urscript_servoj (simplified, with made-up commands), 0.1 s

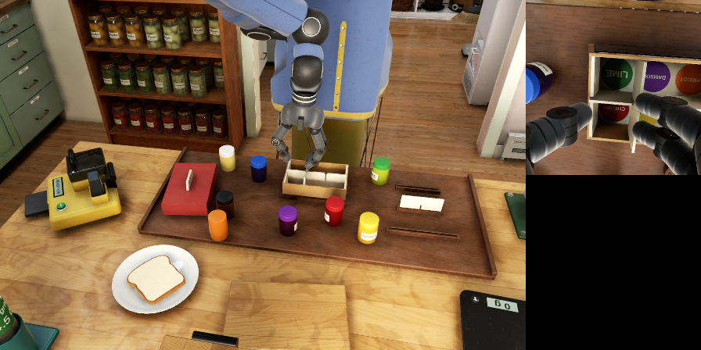R joints 129 18 -115 122 -65 26 97, 592 -7 974, 0 -6 -100, -5 100 -6, 40, tips 0 -32 177, 15 30 178, -15 30 178. Torso joints 564. Base. Camera 1587 163 1714, -76 -21 -62, -24 97 -3
servoj([2.2495, 0.3170, -2.0113, 2.1262, -1.1270, 0.4502, 1.6963])
rq_move(188)
set_thumb([0.000, -0.032, 0.177])
set_index([0.015, 0.030, 0.178])
set_middle([-0.015, 0.030, 0.178])
set_torso([0.564])
set_base([0.000, 0.000, 0.0000])

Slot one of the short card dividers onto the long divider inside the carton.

servoj([2.2469, 0.3153, -2.0127, 2.1267, -1.1270, 0.4450, 1.6976])
set_middle([-0.015, 0.031, 0.178])
set_base([0.000, 0.000, 0.0004])
